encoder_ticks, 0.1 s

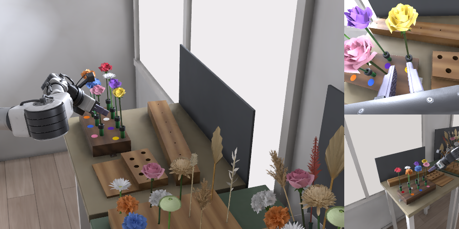R joints 40 102 -93 139 45 -63 82, 659 252 170, 64 44 -64, 55 -83 -1, 21. Torso joints 663. Camera 678 -1294 927, 13 88 -45, 99 -14 1
2506,3207,993,3631,2559,1331,2986,21,663

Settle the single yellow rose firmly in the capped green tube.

2579,3190,965,3608,2524,1496,2861,21,665
